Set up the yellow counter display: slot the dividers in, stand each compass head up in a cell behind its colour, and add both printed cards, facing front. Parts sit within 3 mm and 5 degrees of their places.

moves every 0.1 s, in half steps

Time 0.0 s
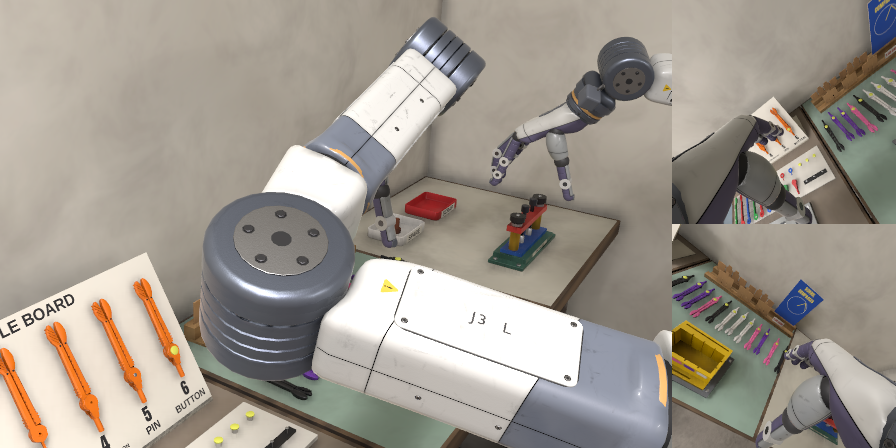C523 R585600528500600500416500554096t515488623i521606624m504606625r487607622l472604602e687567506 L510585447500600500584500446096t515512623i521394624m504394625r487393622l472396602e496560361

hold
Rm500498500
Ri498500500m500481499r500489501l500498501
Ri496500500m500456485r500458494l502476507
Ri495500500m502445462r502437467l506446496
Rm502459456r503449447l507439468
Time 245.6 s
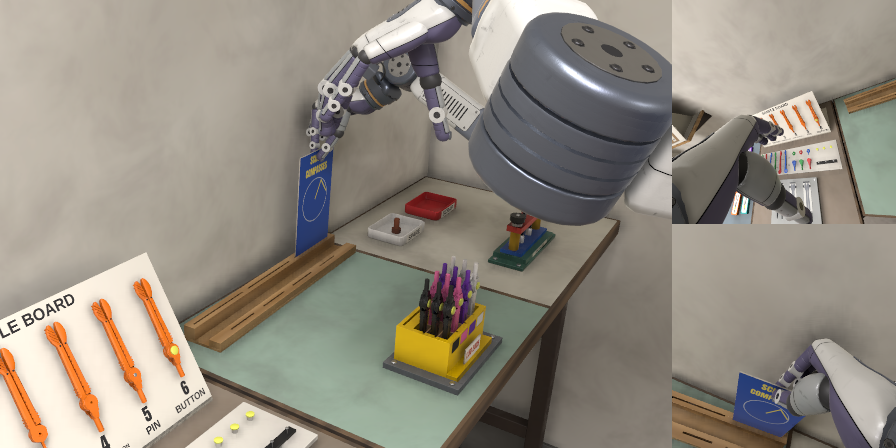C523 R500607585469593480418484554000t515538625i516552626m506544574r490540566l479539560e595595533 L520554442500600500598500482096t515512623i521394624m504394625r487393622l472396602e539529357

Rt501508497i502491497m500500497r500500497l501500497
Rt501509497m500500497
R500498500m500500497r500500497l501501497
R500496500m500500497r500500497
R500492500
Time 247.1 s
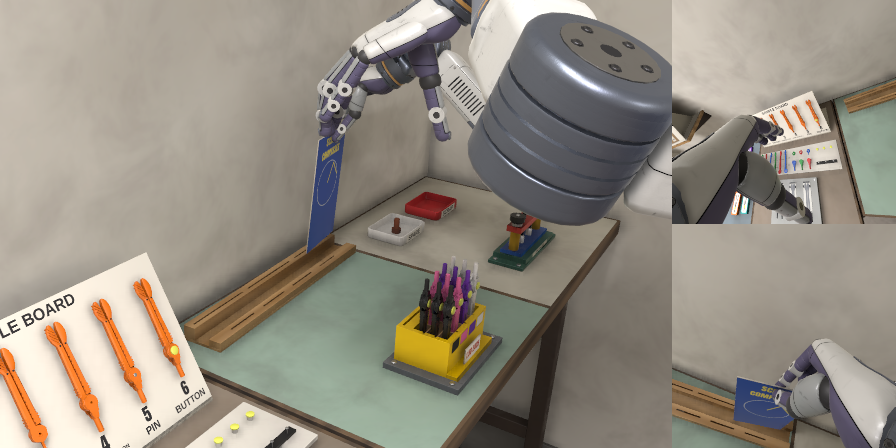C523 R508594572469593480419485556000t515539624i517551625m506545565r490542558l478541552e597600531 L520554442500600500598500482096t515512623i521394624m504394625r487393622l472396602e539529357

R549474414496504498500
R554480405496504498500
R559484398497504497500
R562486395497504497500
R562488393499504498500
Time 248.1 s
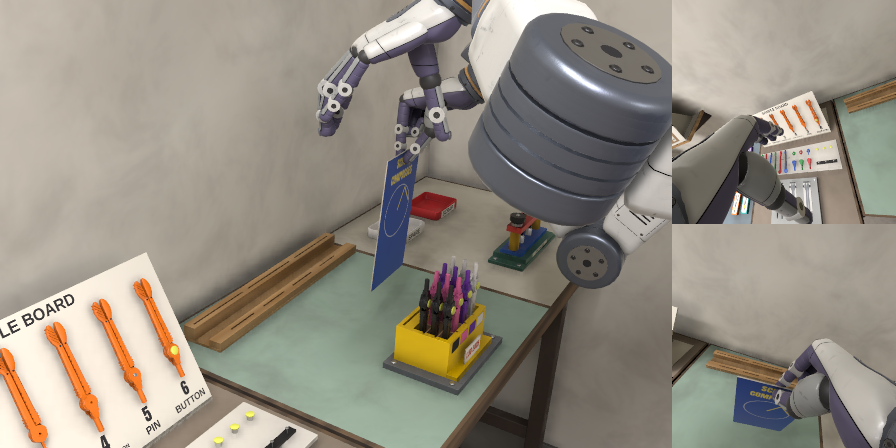C523 R535588523467593482424486563000t515539624i517551625m506545565r490542558l478541552e608619512 L520554442500600500598500482096t515512623i521394624m504394625r487393622l472396602e539529357

R543498423503504500500
R536500437501504502500
R530500448e517508499
R522502461500502500500e517502515
R515502475
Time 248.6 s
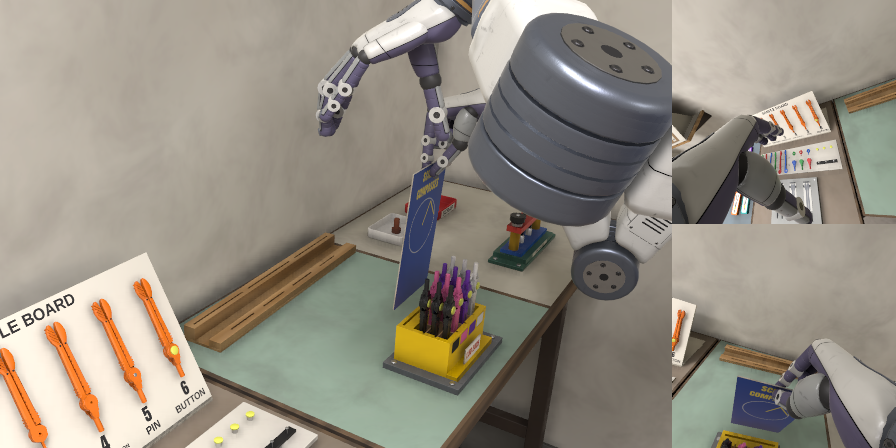C523 R543588510466593485426484566000t515539624i517551625m506545565r490542558l478541552e612622509 L520554442500600500598500482096t515512623i521394624m504394625r487393622l472396602e539529357

R509502485
R504500489
hold
hold
hold
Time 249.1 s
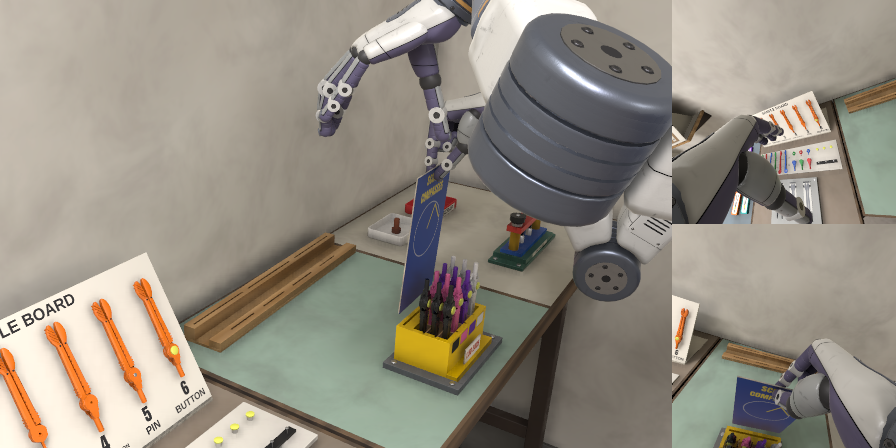C523 R544588508466593484426484566000t515539624i517551625m506545565r490542558l478541552e612622508 L520554442500600500598500482096t515512623i521394624m504394625r487393622l472396602e539529357

R503500500
R506502498
R507504496500502500500
R509504495
R509504495500502500500t503508498i501493498r500501499
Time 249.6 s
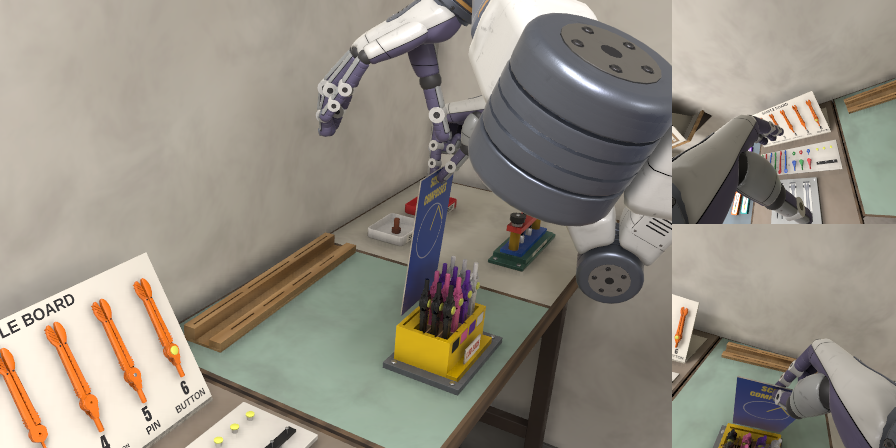C523 R545589508466593484427484566000t515539624i517551626m506545565r490542558l478541552e613623508 L520554442500600500598500482096t515512623i521394624m504394625r487393622l472396602e539529357

R507504496500502500500
R506504498
hold
hold
R500500500
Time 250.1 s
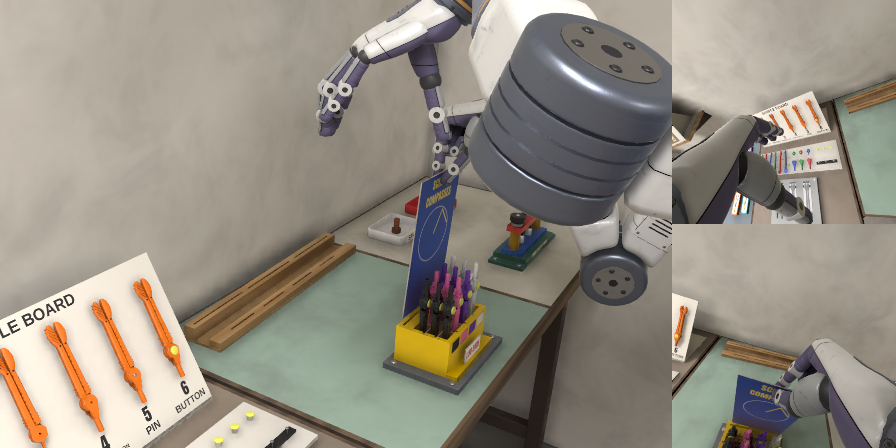C523 R546589507466593485427484567000t516539624i517551626m506545565r490542557l478541552e615623507 L520554442500600500598500482096t515512623i521394624m504394625r487393622l472396602e539529357

hold
hold
R498500501499498498500
R496500501499494498500
R494500502497492497500
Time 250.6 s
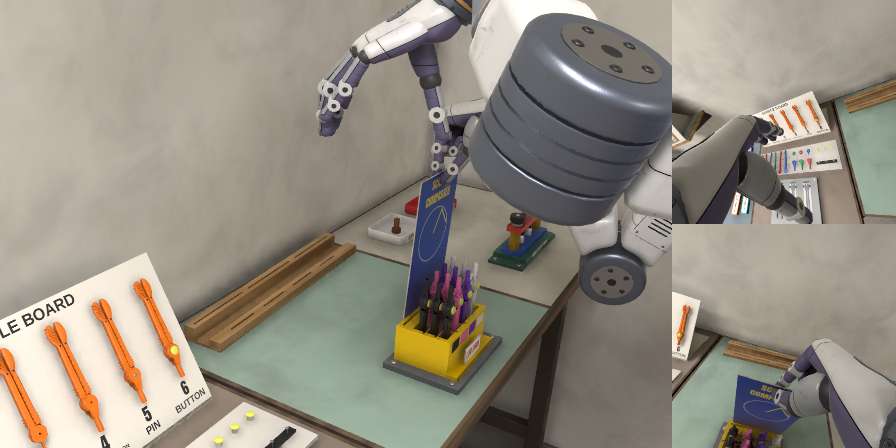C523 R546589507467593483426485565000t516539624i517551626m506545565r490542557l478541552e614623507 L520554442500600500598500482096t515512623i521394624m504394625r487393622l472396602e539529357

hold
R498500501499496498500
hold
R500500500
hold
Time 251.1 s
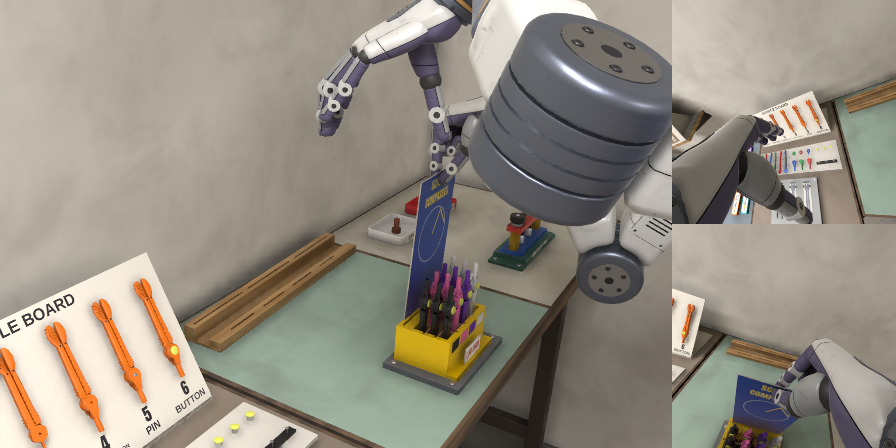C523 R545589508468593482424486564000t516539624i517551626m506545565r490542557l478541552e614623508 L520554442500600500598500482096t515512623i521394624m504394625r487393622l472396602e539529357

hold
hold
hold
R502500499
hold
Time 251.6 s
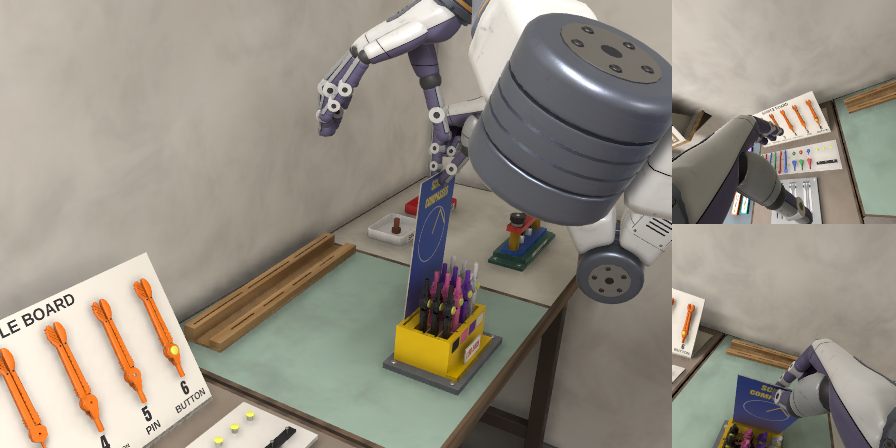C523 R546589507468593482424486564000t516539624i517551626m506545565r490542557l478541552e614623508 L520554442500600500598500482096t515512623i521394624m504394625r487393622l472396602e539529357

hold
hold
R500502500
R500506500
R500510500
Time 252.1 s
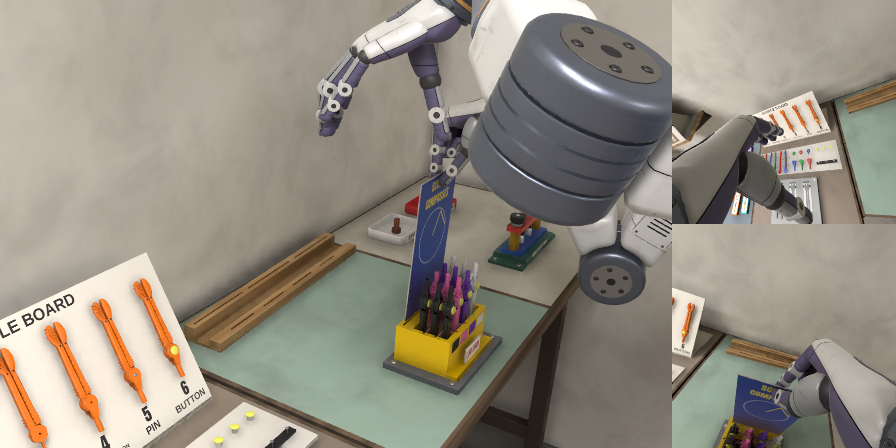C523 R546590507468593482424486564000t516539624i517551626m506545565r490542557l478541552e614623508 L520554442500600500598500482096t515512623i521394624m504394625r487393622l472396602e539529357

R500512500
R500514500
R501516502
hold
Rt501508497
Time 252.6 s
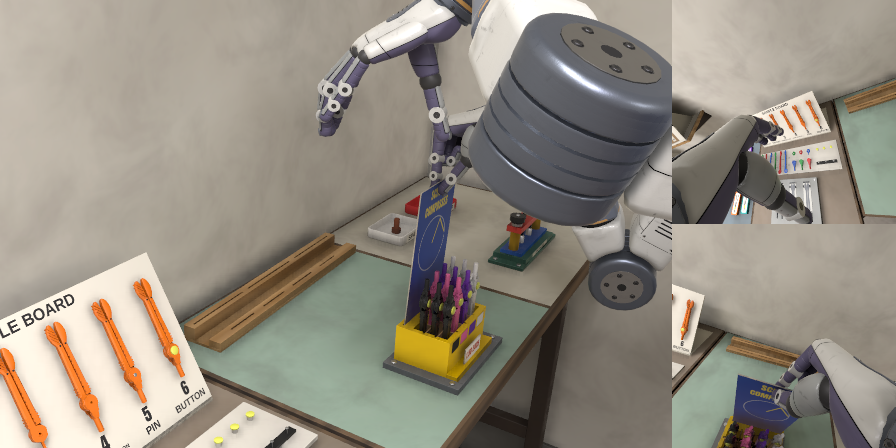C523 R546593508468593482424486564000t516539624i517551626m506545565r490542557l478541552e618625507 L520554442500600500598500482096t515512623i521394624m504394625r487393622l472396602e539529357

hold
hold
R496514501
R493528504
R491540505
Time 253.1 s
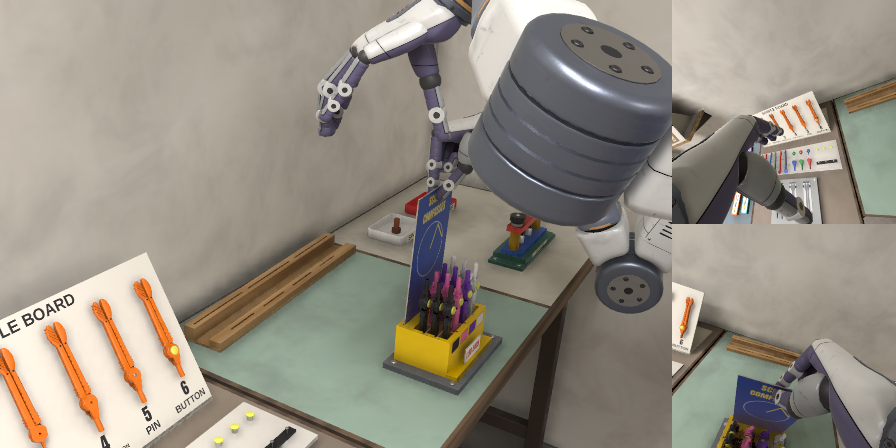C523 R545596508468593482424487564000t515539624i517551626m506545565r490542557l478541552e620626506 L520554442500600500598500482096t515512623i521394624m504394625r487393622l472396602e539529357

R492544506
R494544505
R497540503
R497532500
R499522498
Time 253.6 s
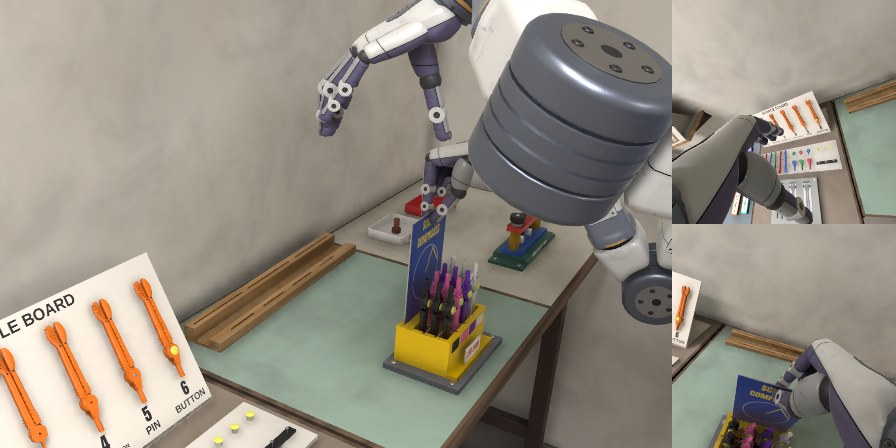C523 R544606509468593482424487564000t515539624i517551626m506545565r490542557l478541552e630629503 L520554442500600500598500482096t515512623i521394624m504394625r487393622l472396602e539529357

R500512500
R500506500
hold
R500500500
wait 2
R500500500t501504499i501496499
Rt500501500i500501500
Rt500498500i500502500
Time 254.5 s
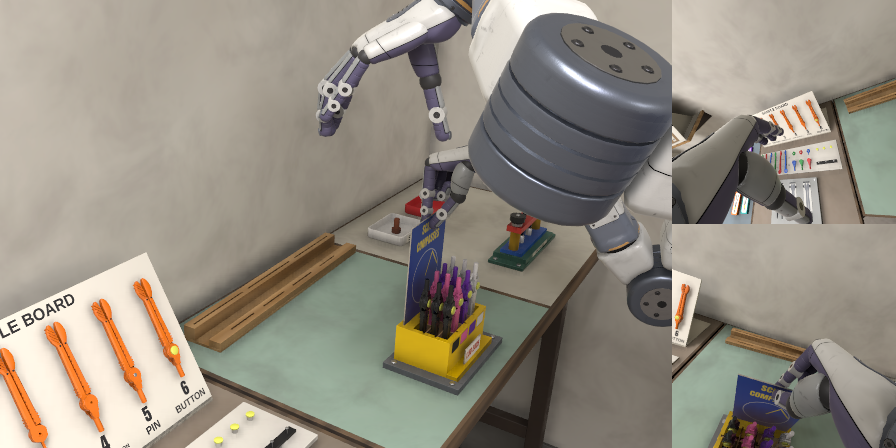C523 R544607509468593482424486564000t515538625i517552626m506545565r490542557l478541552e632629502 L520554442500600500598500482096t515512623i521394624m504394625r487393622l472396602e539529357

Rt500496500i499504500
Rt500491500i498513500m500499502r500500502l500500502
Rt500491499i498516499m500499505
Rt500495500i499510499m500500506r501497504l501498505
Rt500501500i500503500m500500502r500497504
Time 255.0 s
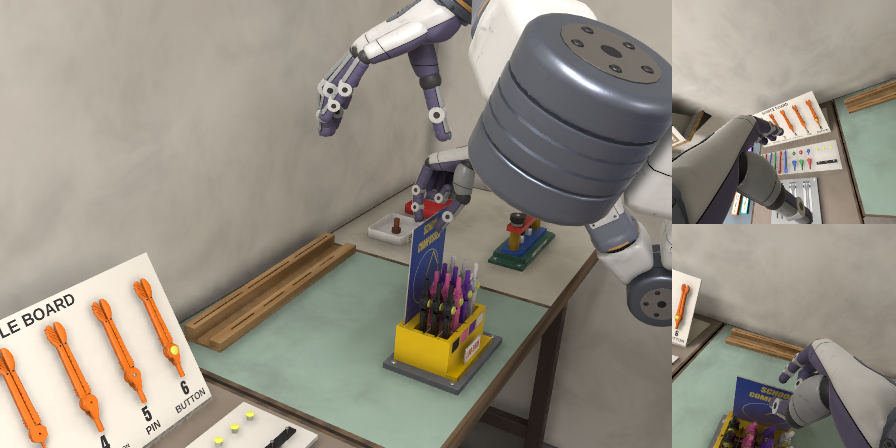C523 R544607509468593482424486564011t515528624i515565625m506544570r490541561l479540556e632629502 L520554442500600500598500482096t515512623i521394624m504394625r487393622l472396602e539529357

R500496500m500500502r500498504l500500503
R500486500i500498500m500500502l500500502
R500472500r500500502l500500502
R500460500m500500502r500500502
R511452520500498500500m500500502
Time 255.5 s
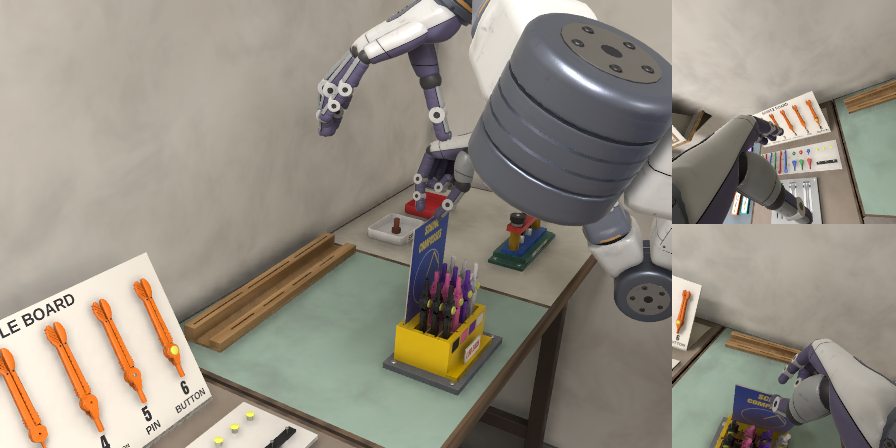C523 R544601509468593482424486564007t515531624i515563626m506544572r490539565l478539559e627628504 L520554442500600500598500482096t515512623i521394624m504394625r487393622l472396602e539529357

R530452558501496502500m500500502r500501501
R546456591501494502500r500501501
R553464604501494502500m500500501
R549472595503492503500e531482557
R539480576e545480559
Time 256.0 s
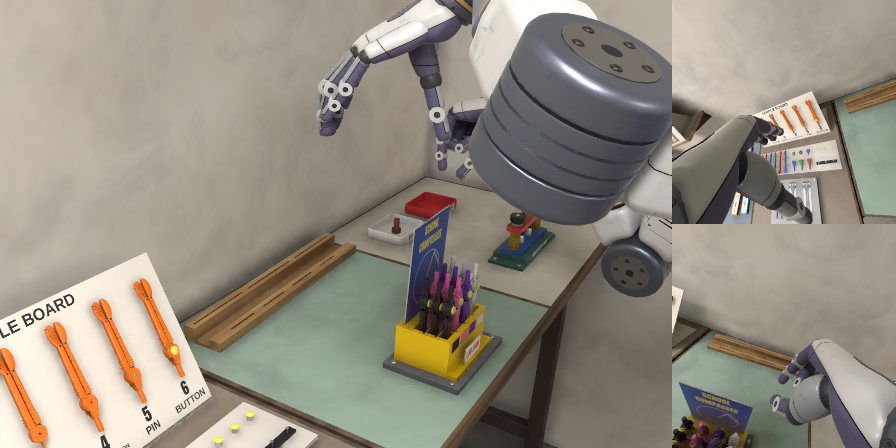C523 R555592530467593481421484559007t515531624i515563625m506544574r490540566l478539559e628624515 L520554442500600500598500482096t515512623i521394624m504394625r487393622l472396602e539529357

R526486548501496502500e539482548
R512492521e523490525
hold
hold
hold
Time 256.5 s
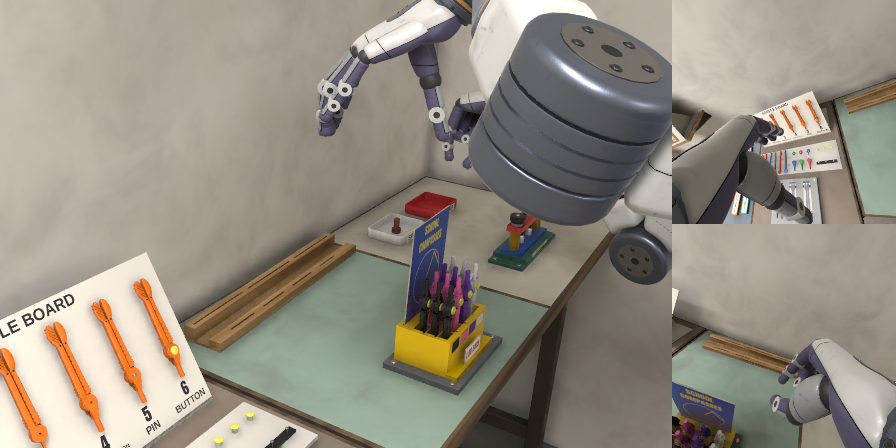C523 R557591534467593481420484558007t515531624i515563625m506544574r490540566l478539559e634621522 L520554442500600500598500482096t515512623i521394624m504394625r487393622l472396602e539529357

hold
hold
hold
R500500500
hold
